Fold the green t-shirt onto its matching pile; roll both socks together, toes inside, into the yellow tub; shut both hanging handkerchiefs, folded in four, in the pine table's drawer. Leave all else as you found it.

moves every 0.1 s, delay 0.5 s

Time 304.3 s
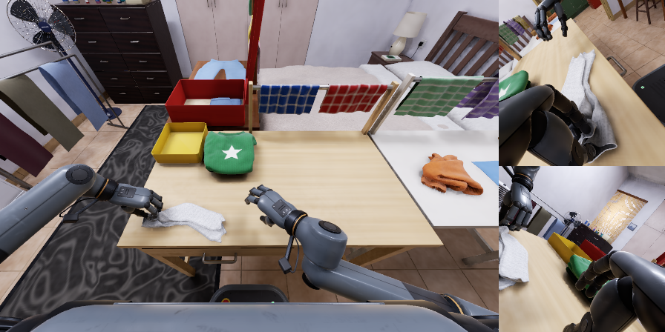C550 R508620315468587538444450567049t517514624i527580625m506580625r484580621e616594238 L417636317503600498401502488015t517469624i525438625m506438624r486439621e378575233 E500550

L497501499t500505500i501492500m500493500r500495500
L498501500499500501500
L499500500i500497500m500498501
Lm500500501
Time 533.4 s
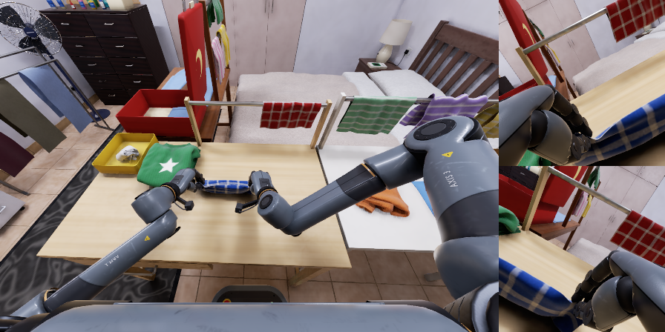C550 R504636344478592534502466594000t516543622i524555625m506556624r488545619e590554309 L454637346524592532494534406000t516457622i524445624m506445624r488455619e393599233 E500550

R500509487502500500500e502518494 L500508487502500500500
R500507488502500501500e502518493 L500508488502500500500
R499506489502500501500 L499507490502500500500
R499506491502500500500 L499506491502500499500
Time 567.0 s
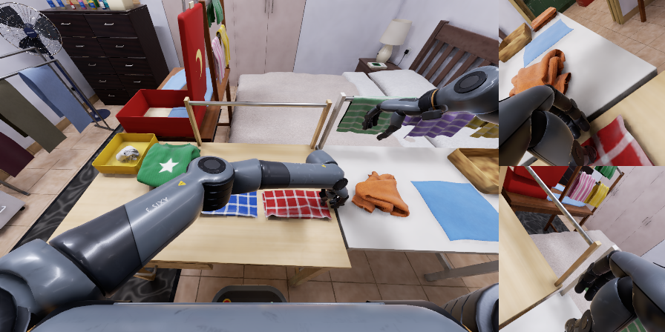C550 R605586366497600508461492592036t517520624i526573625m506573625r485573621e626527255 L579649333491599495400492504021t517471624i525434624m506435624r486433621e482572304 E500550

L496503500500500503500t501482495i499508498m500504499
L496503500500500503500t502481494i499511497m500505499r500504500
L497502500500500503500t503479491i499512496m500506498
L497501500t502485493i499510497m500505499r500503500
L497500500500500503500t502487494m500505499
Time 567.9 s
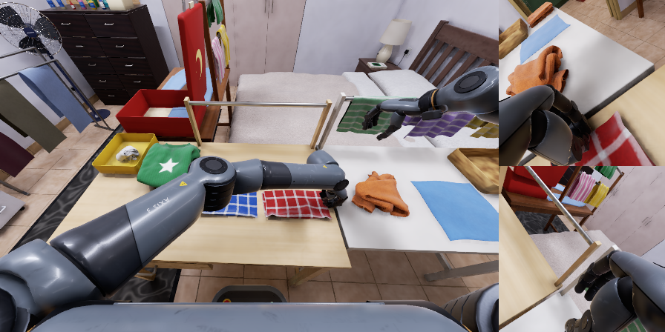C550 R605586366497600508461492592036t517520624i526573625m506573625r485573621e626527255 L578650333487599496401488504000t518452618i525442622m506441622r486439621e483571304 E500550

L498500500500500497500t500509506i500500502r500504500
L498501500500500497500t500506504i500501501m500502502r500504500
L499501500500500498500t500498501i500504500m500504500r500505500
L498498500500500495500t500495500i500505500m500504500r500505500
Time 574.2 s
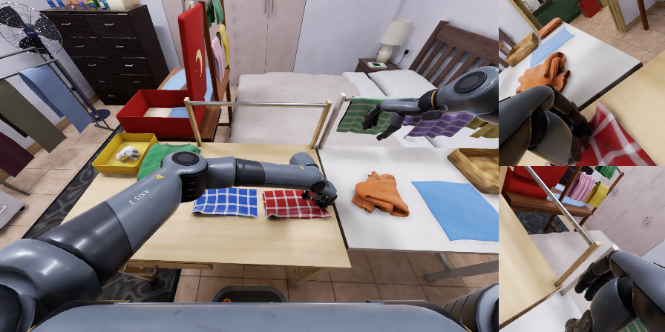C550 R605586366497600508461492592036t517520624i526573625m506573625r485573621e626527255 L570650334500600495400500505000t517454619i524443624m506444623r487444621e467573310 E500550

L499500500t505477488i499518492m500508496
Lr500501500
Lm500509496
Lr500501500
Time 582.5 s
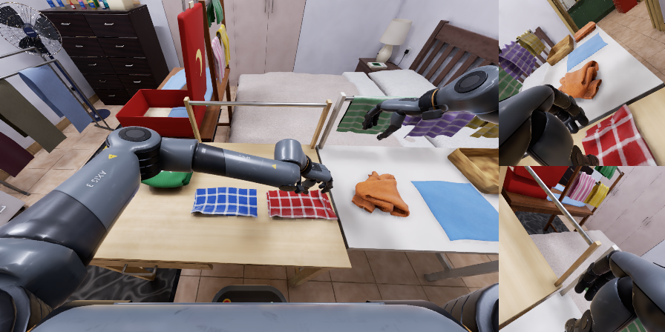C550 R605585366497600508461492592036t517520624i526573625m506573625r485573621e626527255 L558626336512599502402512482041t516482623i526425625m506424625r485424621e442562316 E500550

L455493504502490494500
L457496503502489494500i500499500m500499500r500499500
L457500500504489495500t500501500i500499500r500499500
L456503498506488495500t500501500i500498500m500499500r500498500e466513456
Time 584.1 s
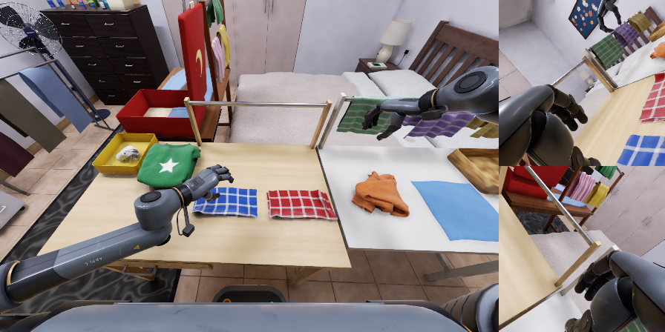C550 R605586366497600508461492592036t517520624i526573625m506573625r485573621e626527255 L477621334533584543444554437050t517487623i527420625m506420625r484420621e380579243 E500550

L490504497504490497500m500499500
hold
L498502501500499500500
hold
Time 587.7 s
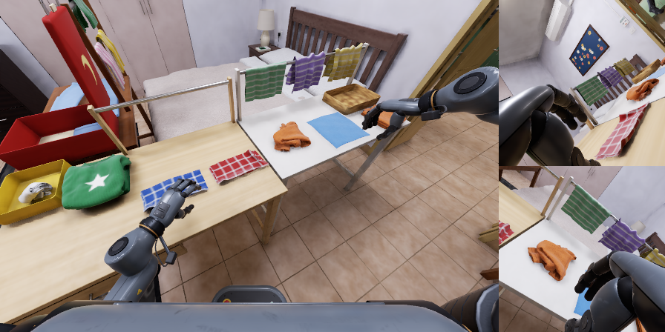C550 R604586366497600508462491592036t517520624i526573625m506573625r485573621e626527254 L454626327527571565472570434055t517489623i527418625m506417625r484418621e415601195 E500550

R499499499 B491499574
B490499577
R499500500 B490499579
B490499580
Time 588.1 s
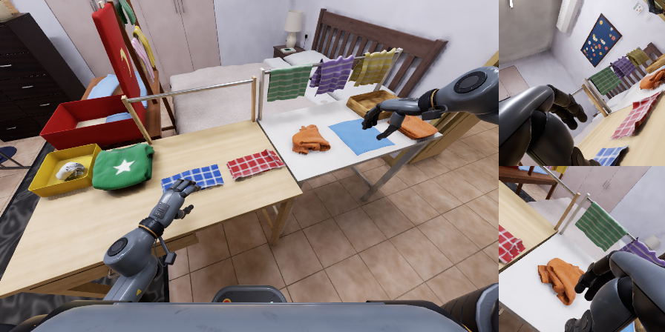C550 R604585366497600508461491592036t517520624i526573625m506573625r485573621e626527255 L454626327527571565472570434055t517489623i527418625m506417625r484418621e415600196 E500550

B490499579
B490499576
B491499572
R500499499 B491499567
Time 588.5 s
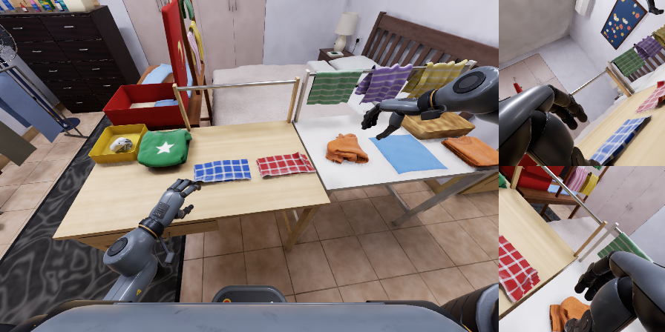C550 R604586366497600508461491592036t517520624i526573625m506573625r485573621e626527255 L454626327527571565472570434055t517489623i527418625m506417625r484418621e415600196 E500550

B492499561
B493500552
R501500500 B495500543
B496500534
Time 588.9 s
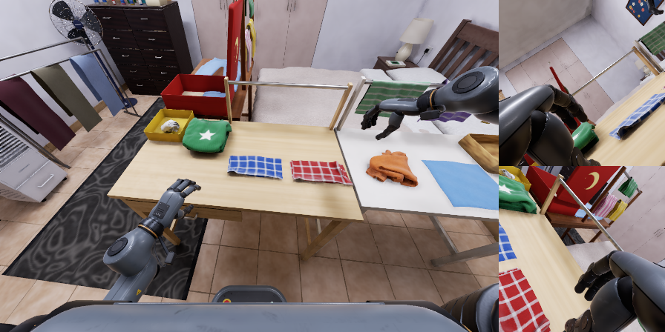C550 R604586366497600508461491592036t517520624i526573625m506573625r485573621e626527255 L454626327527571565472570434055t517489623i527418625m506417625r484418621e415600196 E500550

R501500500 L501500501 B497500525
R501500499 B498500514
R502500498 L501500500
hold
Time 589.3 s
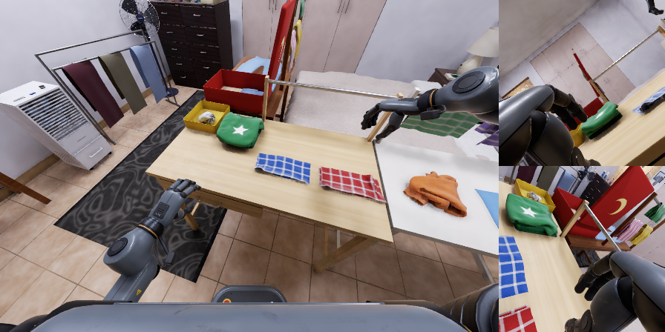C550 R604586366497600508461491592036t517520624i526573625m506573625r485573621e626527255 L454626327527571565472570434055t517489623i527418625m506417625r484418621e416600196 E500550

hold
hold
hold
hold
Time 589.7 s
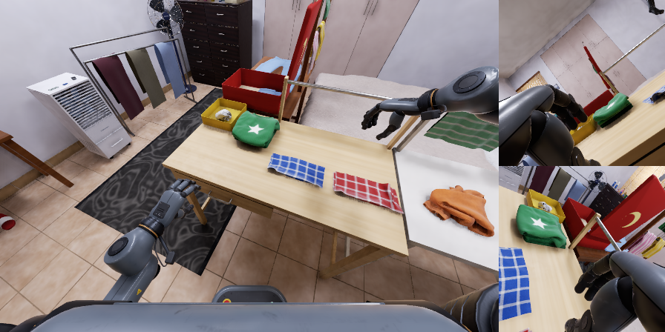C550 R604586366497600508461491592036t517520624i526573625m506573625r485573621e626527255 L454626327527571565472570434055t517489623i527418625m506417625r484418621e416601196 E500550

R500501500 L500501500
R500506500e500506500 L500506500e500506500
R500514500e500515500 L500514500e500515500
R500521500e500521500 L500521500e501521500
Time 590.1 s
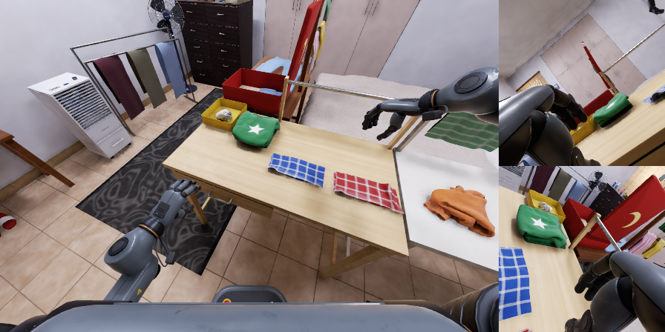C550 R605586366497600508461491592036t517520624i526573625m506573625r485573621e626527255 L454626327527571565472570434055t517489623i527418625m506417625r484418621e415601196 E500550

R500526500e500522501 L500526500e504523499
R500524500e500521501 L500525500e504522500
R500521500e500520500 L500521500e502521500
R500520500e500520500 L500519500e499520500
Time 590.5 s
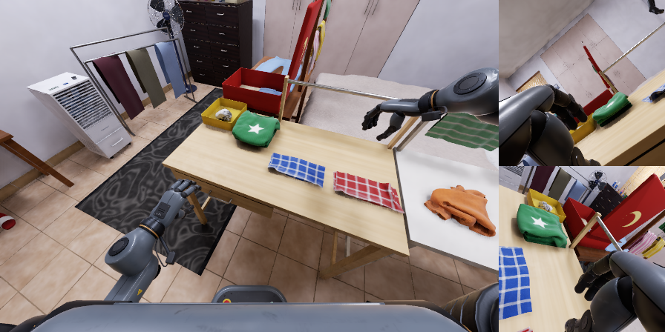C550 R605586366497600508461491592036t517520624i526573625m506573625r485573621e626526255 L454626327527571565472570434055t517489623i527418625m506417625r484418621e416600196 E500550

R499519500e500520500 L500519500e498520500
R499519500e500520500 L500519500e498520500
R500515500e500520499 L500516500e495518500
R500508500e500514499 L500508500e495511500
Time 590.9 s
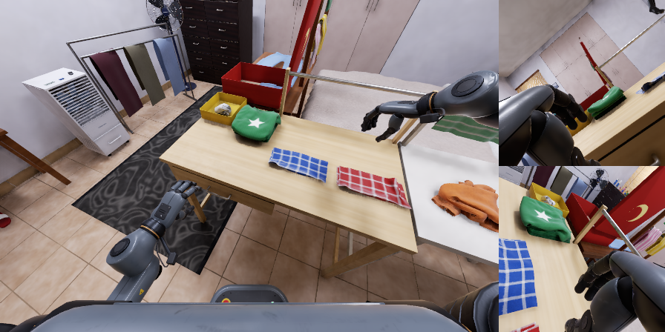C550 R605587366497600508461491592036t517520624i526573625m506573625r485573621e626527255 L454628327527571565472570434055t517489623i527418625m506417625r484418621e417600196 E500550

Le498503500
hold
hold
hold
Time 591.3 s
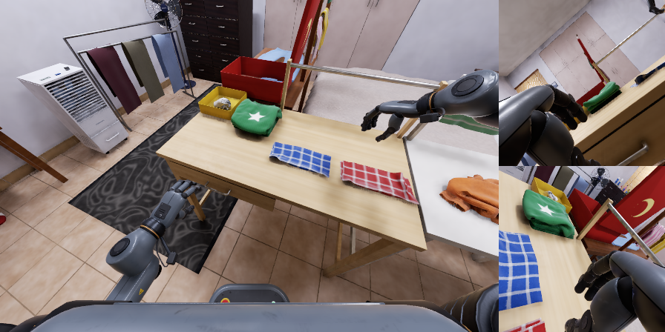C550 R604587366497600508461491592036t517520624i526573625m506573625r485573621e626526255 L454627327527571565472570434055t517489623i527418625m506417625r484418621e417600196 E500550

L501504502502500499500t500498500i500501500m500501500r500501500
L503508505504501498500t500495500i500503500m500502500r500504500
L506512509504501498500t501484498i499509499m500505499
L508517512504501498500t500496500i500504500m500505500r500504500
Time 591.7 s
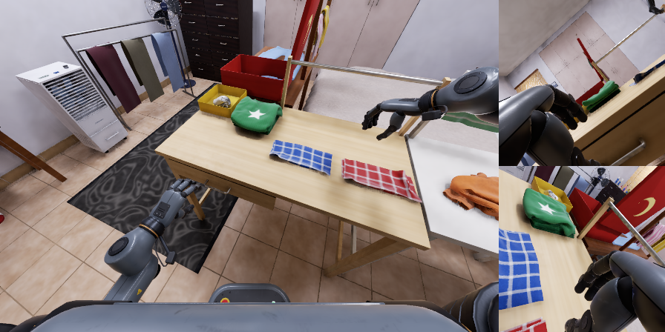C550 R604586366497600508461491592036t517520624i526573625m506573625r485573621e626527255 L455626327527571565472570434055t517489623i527418625m506417625r484418621e415601196 E500550

R500500500 L510521515504501497500t500495500i500504500m500503500
L511523517504501497500t500491499i500506500m500505500r500503500
L512523517504501498500t500501500i500500501m500501500
L511523517504501498500t500496500i500503500m500503500r500504500e515514520
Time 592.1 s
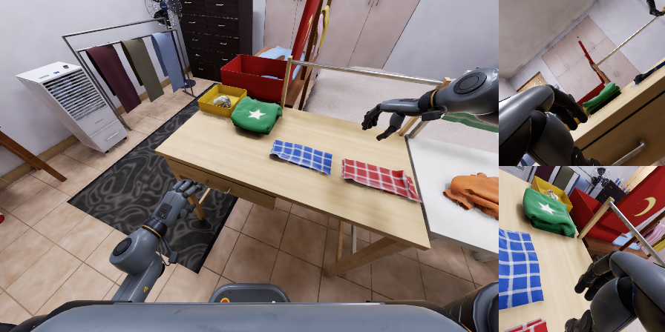C550 R604586366497600508461491592036t517520624i526573625m506573625r485573621e626527255 L455628329529568567473573437050t517486623i527420624m506419625r484420621e421604196 E500550

L509520516504501498500t500505501i500499500m500502500
L508517514503501498500t500502501i500501500
L506514513m500502500r500501500e502507515
L506511512i500501500m500502500r500502500e495505513
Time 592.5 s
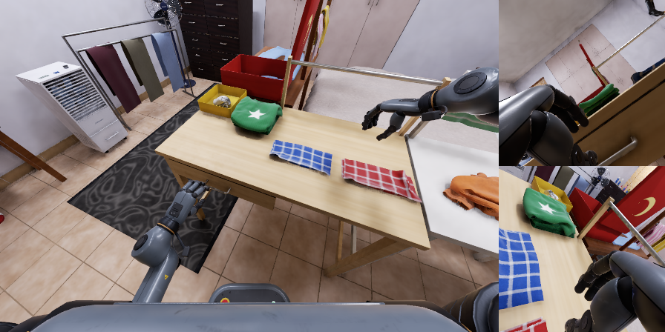C550 R604586366497600508461491592036t517520624i526573625m506573625r485573621e626527255 L460637335533562571475578443032t517475623i526428624m506425624r485423621e433612202 E500550

L504508509500500500500t500496500i500502500m500501500e497504510
L503506506t500499500i500501500r500501500
L502503504
hold
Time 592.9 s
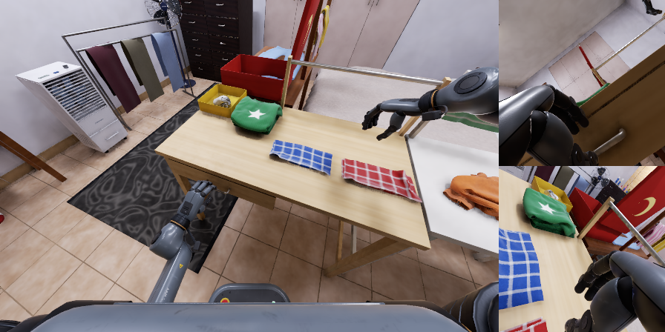C550 R605586366497600508461491592036t517520624i526573625m506573625r485573621e626527255 L464645342535558574477582447035t517478624i526427625m506427624r485427621e439617211 E500550

hold
hold
L502502503m500501500
L503505507t500499500m500499500r500501500
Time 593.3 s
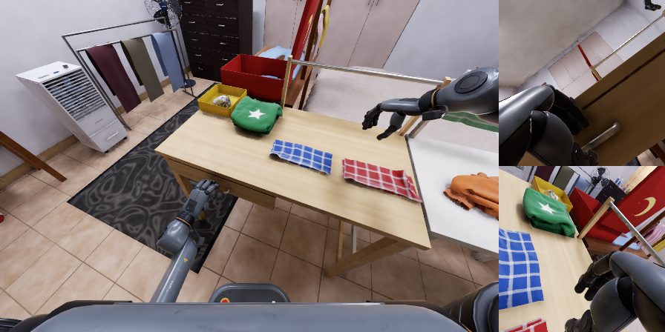C550 R605585366497600508461491592036t517520624i526573625m506573625r485573621e626527255 L466649346536557574477582447032t517477624i526429625m506428624r485428621e439619215 E500550

L504507508i500501500m500501500
L504506508t500497500i500503500m500503500r500503500
L502503505t500495499m500501500r500503500
L501500502t501487497i499507498m500503499r500505500
Lt500497500i500504500m500504500
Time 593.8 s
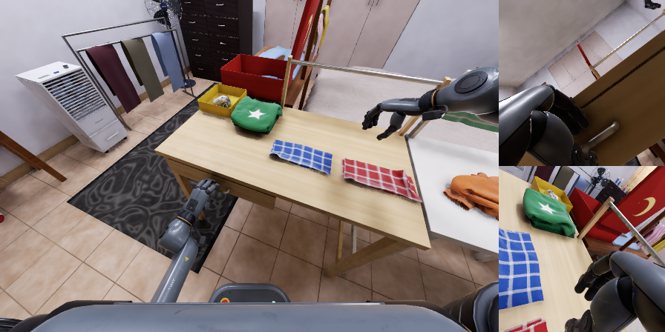C550 R605585366497600508461491592036t517520624i526573625m506573625r485573621e626527255 L467649347536557574477582447033t517478624i526429625m506428624r485428621e439619216 E500550

L500499501t500497500i500503500m500502500r500504500
L500499501t501489497i499507498m500504499r500503500
L500499501t500499500i500503500m500503500r500504500
L501498501t499505501i500502501m500504501r500504500
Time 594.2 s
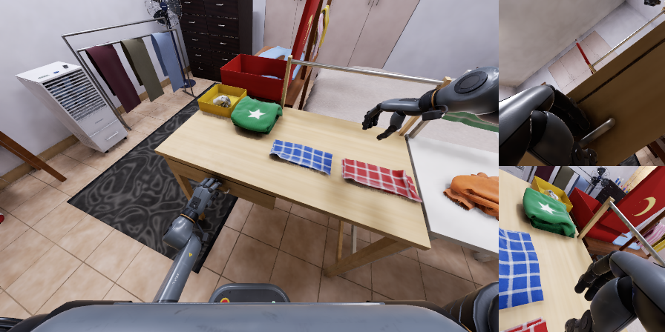C550 R605586366497600508461491592036t517520624i526573625m506573625r485573621e626527255 L468651350536557574477582447026t517474623i525431625m506430624r485432621e440620220 E500550

Lm500503501r500505500
Li500503500m500504500
Li500504500m500505500
Lt501494499i500503499m500501499r500501500
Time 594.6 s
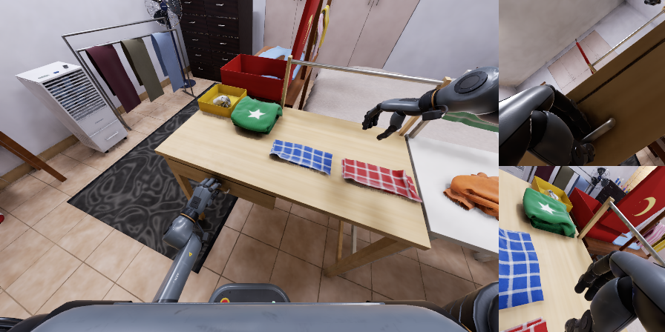C550 R605586366497600508461491592036t517520624i526573625m506573625r485573621e626527255 L468651350535558574477582447013t517467622i525439623m506434624r486436621e440620220 E500550

Lt502482495i499508497m500503498
Lt500495500i500501500m500502500
Lt501491498i500503500m500502500r500504500
Lt502480492i499509496m500505498
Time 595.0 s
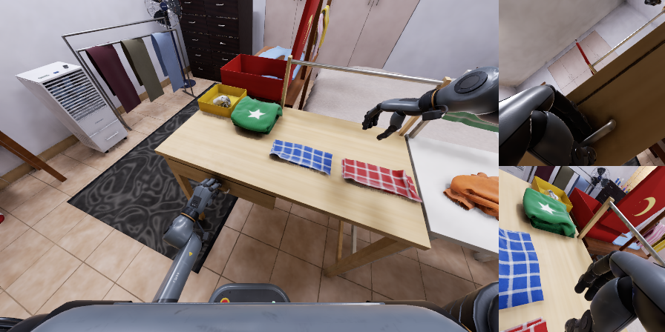C550 R604586366497600508461491592036t517520624i526573625m506573625r485573621e626527255 L468651351536557574477582447016t517472624i525440624m506439625r486442621e440620220 E500550

Lt504469485i499516492m500508496
Lt504470486i499514493r500505498
Lt504470487i499516493m500506498r500506497
hold
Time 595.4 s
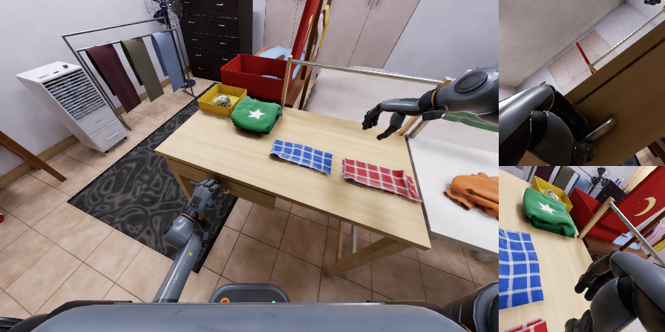C550 R605585366497600508461491592036t517520624i526573625m506573625r485573621e626527255 L468651350536558574477582447009t517468623i524444624m506442624r486442621e440620220 E500550

Lt504470486
Li499514493r500504499
hold
L500498499
L498498496
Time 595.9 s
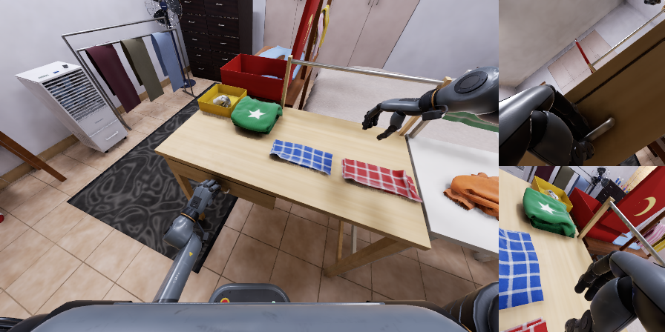C550 R605585366497600508461491592036t517520624i526573625m506573625r485573621e626527254 L468651350536558574477582447004t517466623i524447623m506446622r487446621e440620220 E500550

L496498492
L495498488i499515493r500505498
L493498484
L492498482
L492498481
L492498480
L491498479e490491482
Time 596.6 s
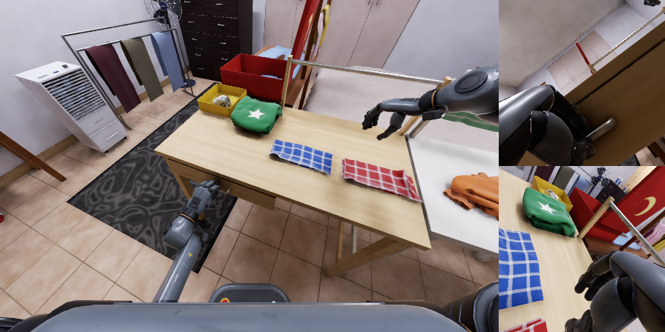C550 R604586366497600508461491592036t517520624i526573625m506573625r485573621e626527254 L468651349536558574477582447004t517466622i524446623m506446623r487446621e440620219 E500550

L491498478e489490482
L490498478e490490482
L490498478e490489482
L491498479e492489483
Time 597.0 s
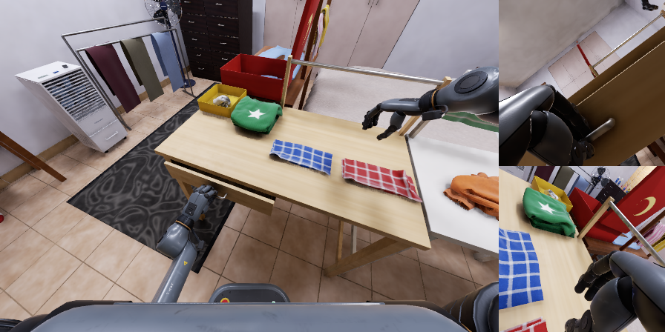C550 R605586366497600508461491592036t517520624i526573625m506573625r485573621e626527254 L465651343536558574477582447004t517466623i524446623m506446623r487446621e439618213 E500550

L491498480
L491498480
L492498482
L493498484
